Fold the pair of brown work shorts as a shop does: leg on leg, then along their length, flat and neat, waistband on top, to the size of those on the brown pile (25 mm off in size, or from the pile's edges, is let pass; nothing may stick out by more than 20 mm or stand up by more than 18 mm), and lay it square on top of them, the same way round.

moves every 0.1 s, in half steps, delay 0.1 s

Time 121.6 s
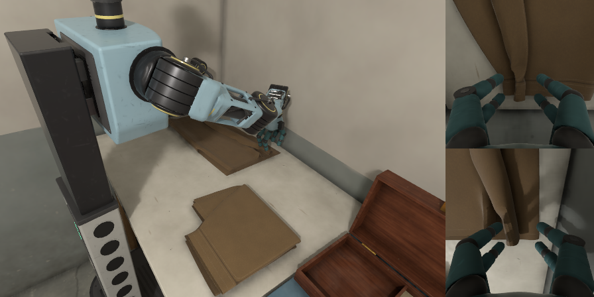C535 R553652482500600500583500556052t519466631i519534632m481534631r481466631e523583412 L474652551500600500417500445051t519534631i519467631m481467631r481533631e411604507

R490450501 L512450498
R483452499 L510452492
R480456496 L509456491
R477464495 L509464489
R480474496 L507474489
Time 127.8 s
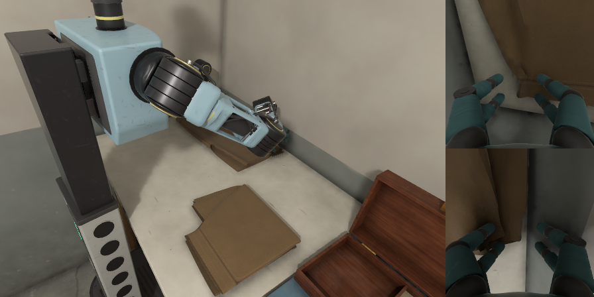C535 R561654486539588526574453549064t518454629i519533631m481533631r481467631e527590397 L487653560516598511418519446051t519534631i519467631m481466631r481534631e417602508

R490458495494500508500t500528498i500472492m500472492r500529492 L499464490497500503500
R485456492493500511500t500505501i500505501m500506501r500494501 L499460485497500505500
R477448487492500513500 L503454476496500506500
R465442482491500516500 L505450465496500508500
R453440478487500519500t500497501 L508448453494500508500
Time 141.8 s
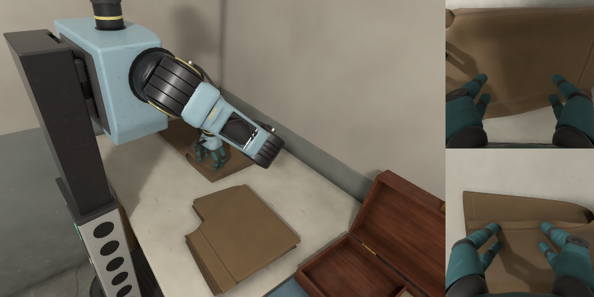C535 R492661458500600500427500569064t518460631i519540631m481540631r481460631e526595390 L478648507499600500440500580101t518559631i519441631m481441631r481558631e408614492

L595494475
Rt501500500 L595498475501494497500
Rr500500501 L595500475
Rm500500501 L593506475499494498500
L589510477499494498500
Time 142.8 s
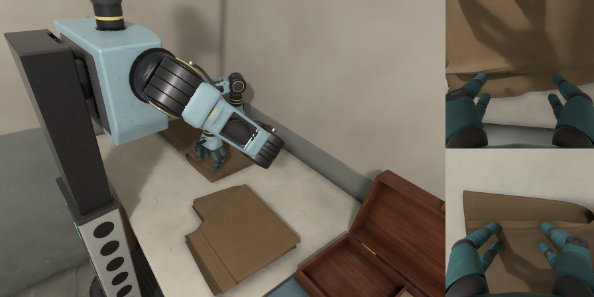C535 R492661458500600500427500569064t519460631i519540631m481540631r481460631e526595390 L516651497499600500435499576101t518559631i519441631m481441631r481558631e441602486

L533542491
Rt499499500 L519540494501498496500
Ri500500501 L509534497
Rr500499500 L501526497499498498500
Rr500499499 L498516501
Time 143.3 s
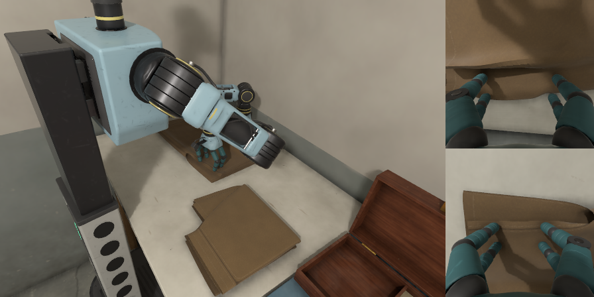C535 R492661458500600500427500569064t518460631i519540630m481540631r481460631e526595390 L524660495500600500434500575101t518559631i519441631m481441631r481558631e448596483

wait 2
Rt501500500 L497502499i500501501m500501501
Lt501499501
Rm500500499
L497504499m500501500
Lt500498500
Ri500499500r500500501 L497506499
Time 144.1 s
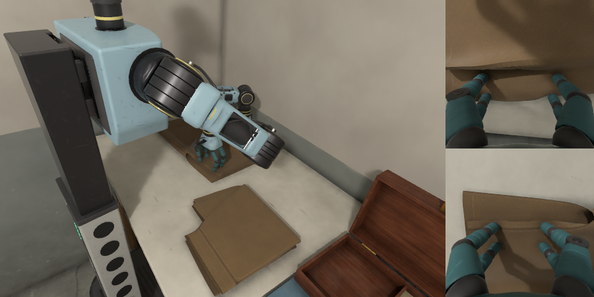C535 R492661458500600500427500569064t519460631i519540631m481540630r481460630e526595390 L524662495500600500434500575101t519559631i519442631m481442631r481558631e449595483

L498508501
R497502497m500500501
R494502496 Li500501500
R491504492
R491504492t499500500 Lt500497501
R489504491
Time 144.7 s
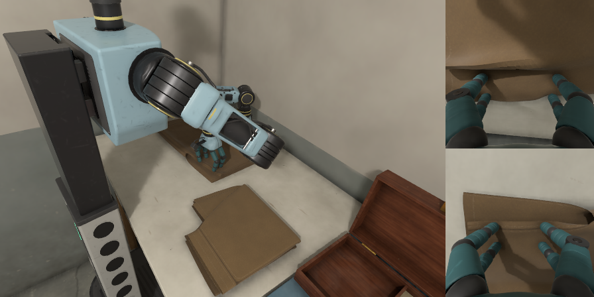C535 R491661457500600500427500569064t519460631i519540631m481540631r481460631e526595390 L524662495500600500434500575101t519559631i519442631m481442631r481558631e450595483

R488502489
R486502490 Lm500501500
R488502489i500501500
R488504489t501500500i500501501r500501500 Lt499497501
R489504491i500501500 Li500502501
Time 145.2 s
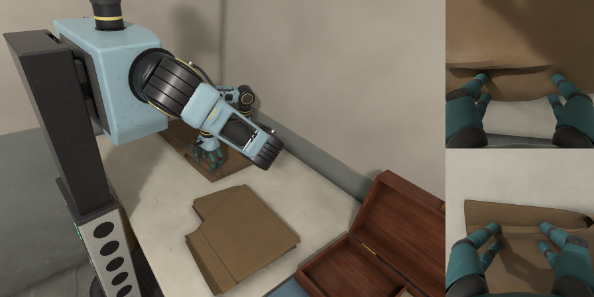C535 R489661456501600500427500569064t518460631i519539631m481540631r481459631e526596390 L524662495500600500434500575101t519559631i519442631m481442631r481558631e450595483

R489502491m500501500
R489502493 Lm500502501
Lt500496501
hold
R497502497
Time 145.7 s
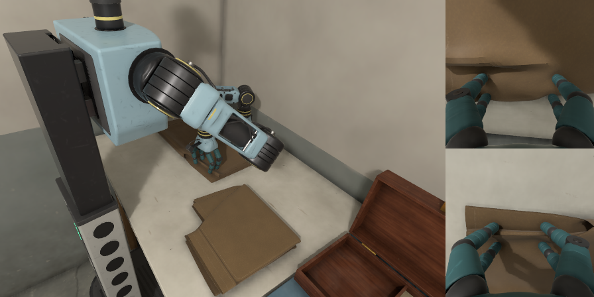C535 R488661455501600501427500569064t519460631i519540631m481540631r481460631e525596389 L524662495500600500434500575101t518558631i519442631m481442631r481558631e450595483

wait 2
R497502497498502501500
R494502496498506501500
R491504492500508500500
R491504491500510500500
R491504491500512500500
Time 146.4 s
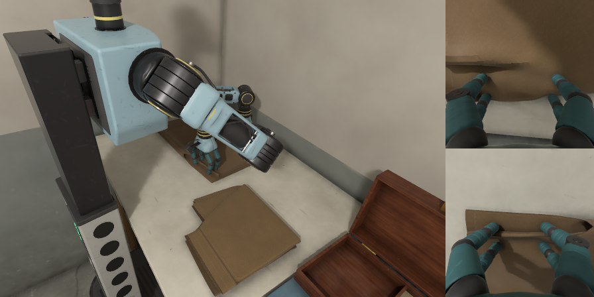C535 R487661454501600501430500571064t519460631i519540631m481540631r481460631e525596389 L524662495500600500434500575100t519558631i519442631m481442631r481558631e450595483

R491502491498512501500
R490502489499512503500
R490504489499512503500m500499500 Lt500496502
R492504490498510501500
R493504492498508501500r500499500
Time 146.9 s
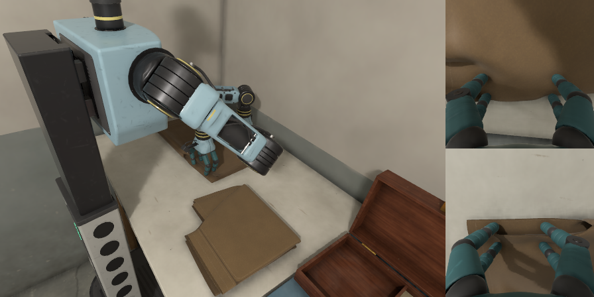C535 R485661452500600501437500578064t519460631i519540631m481541631r481461631e524598387 L524662495500600500434500575100t519558632i519442631m481442631r481558631e450595483

hold
Rm500498500
Rr500498500 Lt499497500
hold
Li500503500
Rm500498501r500498500
hold
R499498496t500503500i500495500m500495500r500504500 L496504499t500488500i500512500m500511500r500488500
R497490497t500509500i500486499m500485499r500514499 L496496499i500514501m500512500r500487501
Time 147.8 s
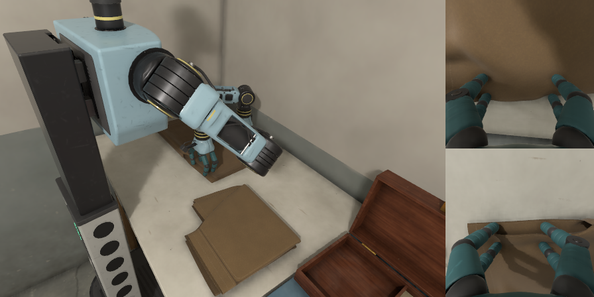C535 R485661451500600500438500579063t519460631i519540631m481541631r481461631e524598387 L524662495500600500434500575096t518556631i519444631m481443631r481556631e450595483

R497478499t500516498i500477496m500476496r500524496e508490506 L496486499t500488500i500514500m500512500r500487500
R494466502500502500500t500499500i500502500m500501500r500498500 L494474502t500488500i500513500m500512500r500488500
R492458507r500490501 L492464503500502500500t500497500i500505500m500504500r500496500
R487452511 L489456504t500487500i500520499m500520499r500480499
R482448516 L487452504500504500500t500477496i500533493m500534493r500467493
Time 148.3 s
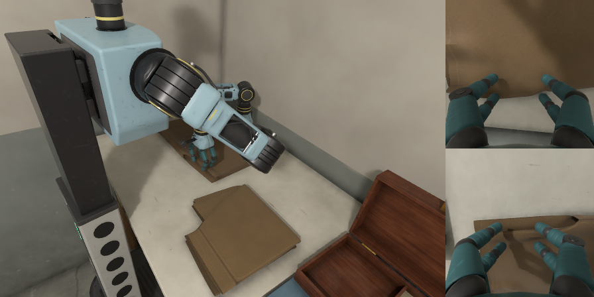C535 R484655452500600500439500579054t519464631i519534631m481534631r481466631e526596388 L523657496500600500434500575067t518542631i519459631m481457631r481541631e448596483

R480446522500502500500 L484450508500504500500t500498500i500503500m500502500r500497500
R473446528 L481450513500504500500i500490501r500511501
R471448533500504500500 L477450514500506500500m500484502
R467454539 L474452517500506500500t500504500
R463458542500504500500 L470454518500508500500i500496500
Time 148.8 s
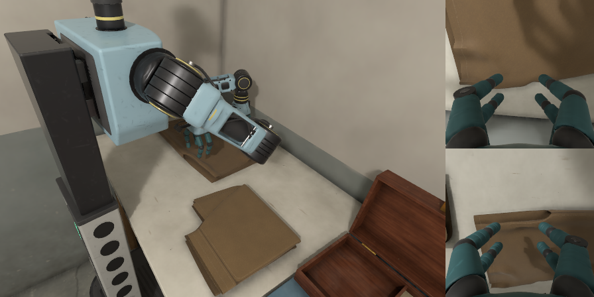C535 R479643458500600500440500580059t519462631i519537631m481538631r481462631e524595395 L520646498500600500436500577057t518538631i519465631m481464631r481536631e445599486

R461464542500504500500 L470458518501508502500
R463470540500504500500 L468464519501508502500
R465478539500504500500 L468470519501508502500
R468484536500504500500 L470476518500508500500
R470488531 L473482515500508500500
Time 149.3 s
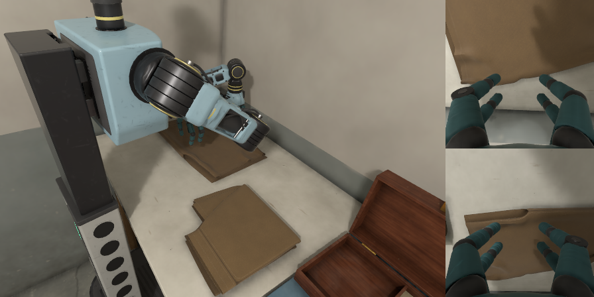C535 R472637467500600500443500582059t519462631i519538631m481538631r481462631e519594407 L514638502501600500441500581060t518538631i519462631m481462631r481538631e440601490

R475492525502502499500 L477488514
R480496517502502499500 L484492510501504502500
L491496503
hold
hold
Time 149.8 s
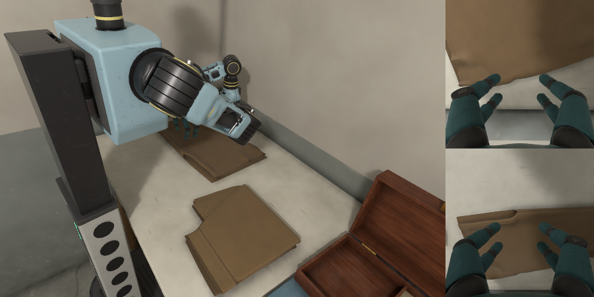C535 R467635472500600500444500583059t519462631i519538631m481538631r481462631e514593413 L510636505500600500444500583060t518538631i519462631m481462631r481538631e437602492

hold
R500504500t500502500i500497500m500497500r500503500 L499502498t500498500i500504500m500504500r500497500
R501510502t500509499i500487498m500487498r500513498 L499508498t500490499i500515498m500515498r500486498
R501518502t500504500i500494500m500494500r500506500 L497518499t500496500i500506500m500506500r500494500
R501526504500498500500t499500500i500501500m500501500r500499500 L497528499t500500501i500498500m500499500r500501500
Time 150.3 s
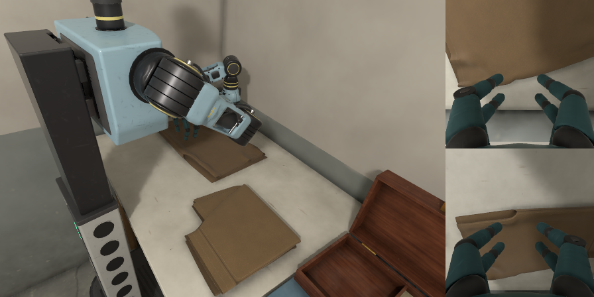C535 R468637472500600500444500583048t519467631i519531630m481531631r481468630e514593413 L510637505500600500444500583047t518533631i519470630m481469630r481531631e437602492

R502534506t500497501i500505501 L497536499500498500500t500503501i500494501m500494501
R500542506t500498500 L499544498r500504500
R500548506500498500500 L499548498
R500552506 L497552497500498500500
R502552506 L497552497
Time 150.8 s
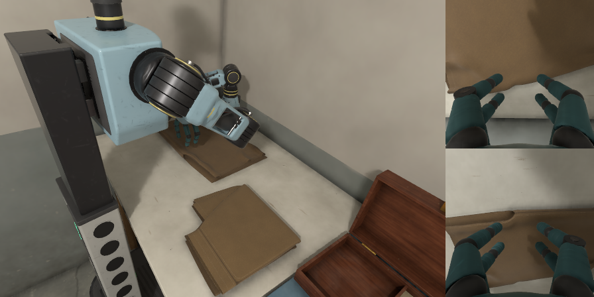C535 R468647474500600499443501582053t519465631i519535631m481535631r481465631e512595412 L510647505499600500443500582053t518535632i519465631m481465631r481535631e436604491

R502552506502498499500 L497554497499498498500
R501550504 L499552498
R501548502 L499548498
R500544500 L499542498
R500536500 L497534499
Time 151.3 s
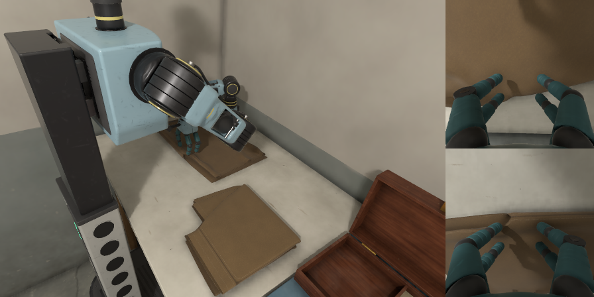C535 R468658475500600500442501582053t519465631i519535631m481535631r481465631e510598411 L510658505500600500443500582053t518535632i519465631m481465631r481535631e435605490

R499526498 L499526498
R499518498 L499516498
L499510498
hold
Li500499500
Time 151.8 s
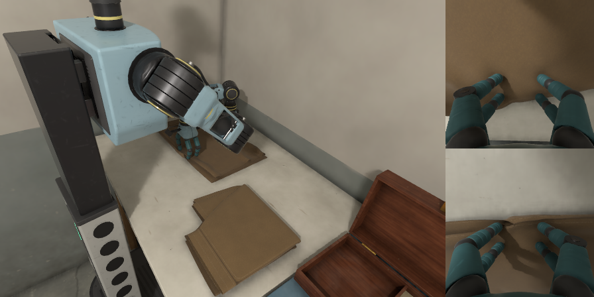C535 R468661475500600501442500582055t519465631i519536631m481535631r481465631e509599411 L510661505500600500443500582053t518535631i519466631m481466631r481535631e435605489

Lt501501500
Lm500499500
Rt500505500i500495500m500495500r500505500 Lt500495500i500505500m500505500r500495500
L497506499500498500500
Rt500505500
Rt500505500i500495500m500495500r500505500 Lt500495500i500505500m500505500r500495500
Rt500505500i500495500m500495500 Lt500495500i500505500m500505500r500495500
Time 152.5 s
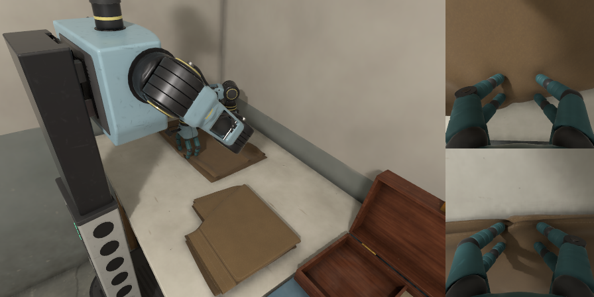C535 R468661475500600501442499582048t519470631i519534631m481532631r481467631e509599411 L510661505500600500442500582048t518532631i519468631m481468631r481532631e435605489

Rt500505500r500505500 Lt500495500m500505500r500495500
Rt500505500i500501500m500495500r500505500 Lt500495500i500505500m500505500r500495500
Rt500505500i500501500m500495500 Lt500495500i500505500m500505500r500495500
Rt500505500m500495500r500505500 Lt500495500i500505500m500505500r500495500
Rt500505500m500499500r500499500 Lt500494500i500499500m500505500r500495500
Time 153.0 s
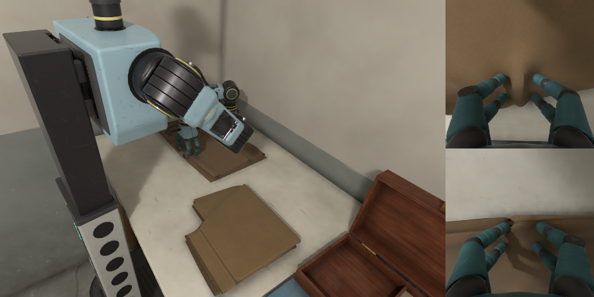C535 R468661475500600501442500582039t519478631i519533631m481528631r481471631e509599411 L510661505500600500442500582039t518527631i519473631m481473631r481527631e435605489

Rt500505500r500499500 Lt500494500i500499500m500505500r500495500
Rt500505500 Lt500494500m500506500r500495500
Rt500505500 Lt500494500r500495500
Rt500505500 Lt500494500m500506500r500495500
Rt500505500 Lt500494500m500506500r500494500
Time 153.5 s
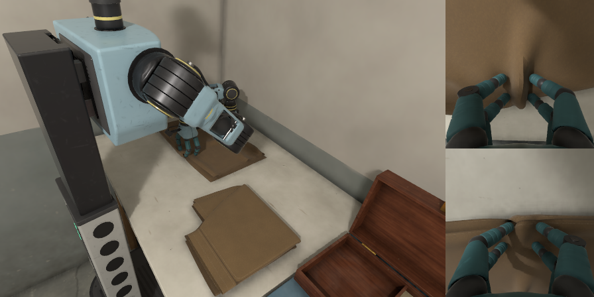C535 R468661475500600501442500582033t519484631i519533631m481529631r481471631e509599411 L510661505500600500442500582034t518522632i519472631m481476632r481521631e435605489

Rt500506500 Lt500499499m500506499r500494500
Rt500506500 Lm500507499r500494500
Rt500506499 Lr500494499
Rt500507499 Lr500494499
Rt500507499 Lt500501500m500506499r500494499
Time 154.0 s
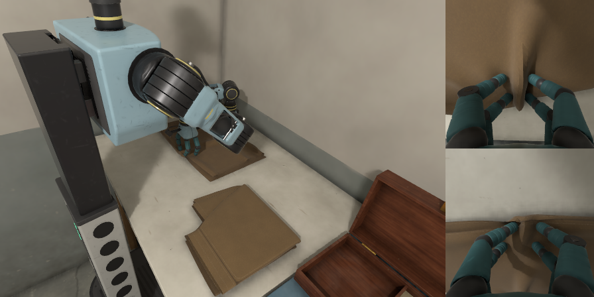C535 R468661475500600501442500582026t519491631i519533631m481529631r481471631e509599411 L510661505500600500442500582032t518520631i519472631m481481631r481515631e435605489

Lm500506500r500494500
Rt500503499
Rt500509495i500485498m500485496r500514497 Lr500499499
Rt500517490i500472493m500472491r500527492 Lt500496499i500508499m500509497r500490496
Rt500522486i500463487m500464484r500534485 Lt500487496i500522494m500522490r500477489
Rt500519489i500469487m500473487r500526487 Lt500479492i500532487m500533482r500467481
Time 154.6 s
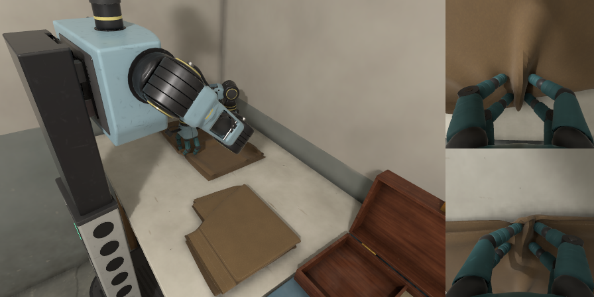C535 R468661475500600501442500582010t518499628i519526630m481518629r481482629e509599411 L510661504501600500442500582031t518520630i519474631m481482632r481514631e435605489

Rt500518490i500472488m500480490r500518491 Lt500481491i500530485m500533480r500468480
Rr500517492 Lt500485493m500533481r500470481
Rt500518490i500471488 Lt500487494i500522489
R499504498t500518489i500471487m500479489r500518490
Rt500518489i500470487
Rm500478489 Lt500487494r500470481
hold
Rr500519490 Lm500534480
Rm500478488 Li500523488
Ri500469486
Rr500519489 Lr500470480
Lt500486494
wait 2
Lt500486493r500469480
hold
